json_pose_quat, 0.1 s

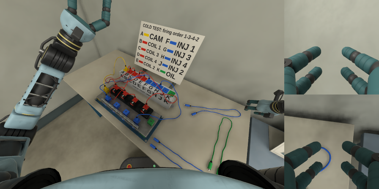R 382 -666 907, 44 -28 -86, -53 -85 1, 30, tips 18 -23 131, 19 23 131, -19 23 131, -19 -23 131. L 506 102 1362, 44 -67 60, 16 -60 -78, 30, tips 19 23 131, 19 -24 131, -19 -24 131, -19 23 131. Base. Head -2 52. Camera 127 -4 1399, 61 -2 -79, -4 -100 0
{"right": {"position": [0.382, -0.666, 0.907], "rotation": [0.076, 0.927, -0.264, 0.257], "gripper": 0.030, "thumb": [0.018, -0.023, 0.131], "index": [0.019, 0.023, 0.131], "middle": [-0.019, 0.023, 0.131], "ring": [-0.019, -0.023, 0.131]}, "left": {"position": [0.506, 0.102, 1.362], "rotation": [0.168, -0.170, 0.414, -0.878], "gripper": 0.030, "thumb": [0.019, 0.023, 0.131], "index": [0.019, -0.024, 0.131], "middle": [-0.019, -0.024, 0.131], "ring": [-0.019, 0.023, 0.131]}, "base": [0.000, 0.000, 0.000], "head": [-0.036, 0.909]}

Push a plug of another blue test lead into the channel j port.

{"right": {"position": [0.389, -0.661, 0.911], "rotation": [0.073, 0.933, -0.243, 0.254]}, "left": {"gripper": 0.031, "middle": [-0.019, -0.023, 0.131]}, "head": [-0.034, 0.909]}
